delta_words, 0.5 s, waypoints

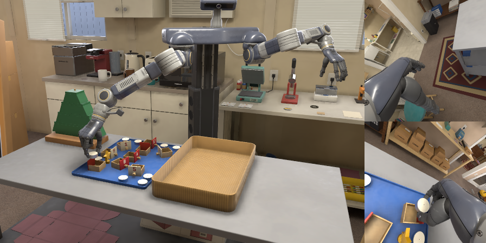R -369 546 1223, 0 100 0, -57 0 -82, 20, tips 15 23 124, 15 72 125, 6 44 66, -10 41 60, -21 40 54. L 735 293 1588, 0 100 0, -32 0 95, 96, tips 15 12 123, 21 -106 124, 4 -106 125, -13 -107 122, -28 -104 102. Base. Camera 629, 0 32 95, 100 0 0

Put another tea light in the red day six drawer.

R right 7 down 9 away 11 ccw 17 close 15t501506499i501494499m500500500r500500500l500499500 L right 0 tipaway 0 B500500500
